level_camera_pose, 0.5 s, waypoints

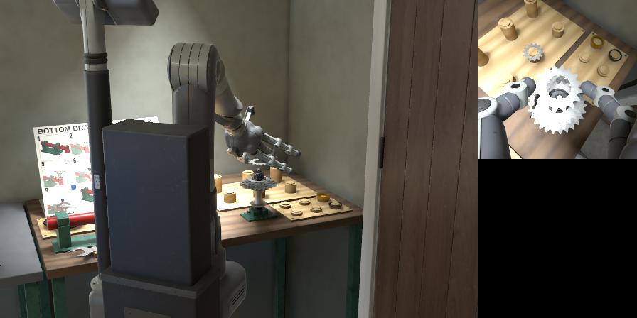R 57 506 1830, 36 71 61, 87 -3 -49, 64, tips 0 -43 176, 30 124 157, 0 44 179, -30 123 159. Base. Camera 683, 0 26 96, 100 1 0
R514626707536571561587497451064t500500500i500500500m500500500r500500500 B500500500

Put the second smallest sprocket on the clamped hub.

R513633704536572560587497451049t500507500m500491499r500503497
